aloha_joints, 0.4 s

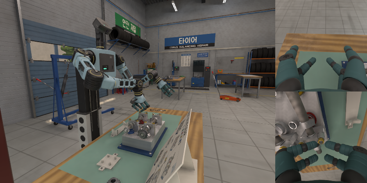R joints 57 32 -83 101 62 -71 -97, 427 -36 144, 6 23 -97, -97 26 0, 15, tips 19 -15 109, 19 15 109, -19 15 109, -19 -15 109. L joints 18 20 -21 107 6 -76 117, 592 203 245, 70 3 -71, 2 -100 -2, 112, tips 19 66 131, 19 -66 131, -19 -22 132, -19 23 131. Torso joints 865. Base. Camera 806 -949 463, -40 90 -17, 91 41 -1
[0.321, 0.351, -0.373, 1.872, 0.101, -1.326, 2.041, 1.00, 0.019, 0.066, 0.131, 0.019, -0.066, 0.131, -0.019, -0.022, 0.132, -0.019, 0.023, 0.131, 0.998, 0.563, -1.456, 1.766, 1.088, -1.235, -1.688, 0.13, 0.019, -0.015, 0.109, 0.019, 0.015, 0.109, -0.019, 0.015, 0.109, -0.019, -0.015, 0.109, 0.865, 0.000, 0.000, 0.000]

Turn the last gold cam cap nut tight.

[0.320, 0.350, -0.373, 1.873, 0.100, -1.327, 2.041, 1.00, 0.019, 0.066, 0.130, 0.019, -0.066, 0.131, -0.019, -0.022, 0.132, -0.019, 0.023, 0.131, 1.059, 0.533, -1.501, 1.681, 1.296, -1.263, -2.448, 0.13, 0.019, -0.016, 0.109, 0.019, 0.015, 0.109, -0.019, 0.015, 0.109, -0.019, -0.014, 0.108, 0.865, 0.000, 0.000, 0.000]
